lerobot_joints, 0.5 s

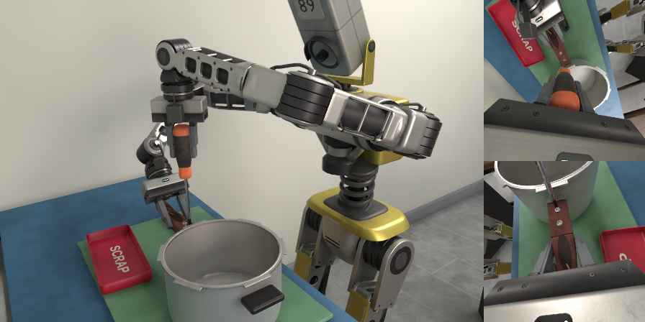R joints 96 51 -115 95 -41 47 -75, 458 -127 122, -2 70 -71, 100 3 0, 40. L joints 111 -1 -86 63 -73 102 -62, 456 -55 327, 0 0 -100, -78 62 0, 35. Torso joints 462. Base. Camera 766 728 611, -47 -81 -35, -86 52 -3
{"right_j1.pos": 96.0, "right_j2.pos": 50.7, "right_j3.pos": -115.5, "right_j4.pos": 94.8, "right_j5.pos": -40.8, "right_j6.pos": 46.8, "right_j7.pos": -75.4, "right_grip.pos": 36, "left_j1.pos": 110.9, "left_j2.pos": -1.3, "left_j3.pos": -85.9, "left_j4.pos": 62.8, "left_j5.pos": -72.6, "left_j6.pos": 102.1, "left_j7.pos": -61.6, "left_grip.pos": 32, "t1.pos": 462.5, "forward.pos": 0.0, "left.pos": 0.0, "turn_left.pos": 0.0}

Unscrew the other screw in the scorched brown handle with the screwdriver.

{"right_j1.pos": 96.0, "right_j2.pos": 50.9, "right_j3.pos": -115.3, "right_j4.pos": 94.9, "right_j5.pos": -40.6, "right_j6.pos": 46.9, "right_j7.pos": -75.5, "right_grip.pos": 27, "left_j1.pos": 108.9, "left_j2.pos": -0.3, "left_j3.pos": -85.3, "left_j4.pos": 64.9, "left_j5.pos": -74.4, "left_j6.pos": 101.6, "left_j7.pos": -76.0, "left_grip.pos": 23, "t1.pos": 462.7, "forward.pos": 0.0, "left.pos": 0.0, "turn_left.pos": 0.0}
